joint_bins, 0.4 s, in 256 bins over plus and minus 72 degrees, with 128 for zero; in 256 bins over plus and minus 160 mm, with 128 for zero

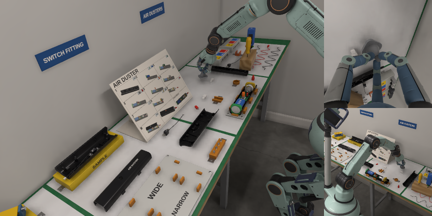R joints -5 35 83 -21 28 45, 661 24 881, 45 -11 -89, 81 -36 46, 10, tips 0 -17 146, 11 3 148, -11 2 147. Torso joints 202. Base. Camera -168 1039 1498, 65 -52 -55, -68 -73 -12

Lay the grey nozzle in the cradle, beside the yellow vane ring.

145 114 144 188 147 98 0 128 128 128 128 128 128 128 129 128 128 128 128 128
